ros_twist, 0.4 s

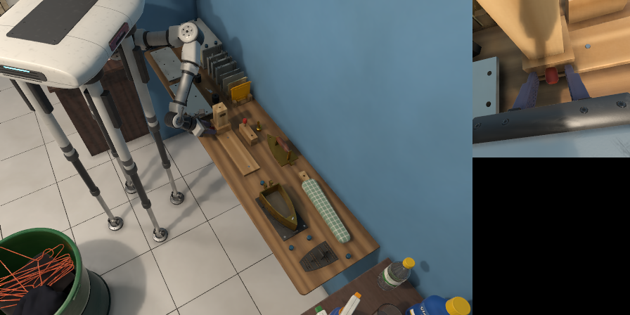R 102 -469 44, 52 -52 -67, -71 -70 -1, 42. Base. Camera -892 -850 1272, 57 15 -81, 25 -97 0

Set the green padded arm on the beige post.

twist: {linear: {x: -0.040, y: 0.038, z: 0.151}, angular: {x: 0.00, y: 0.00, z: 0.00}}
gripper: {position: 0.043}
cmd_vel: {linear: {x: 0.000, y: 0.000}, angular: {z: 0.000}}
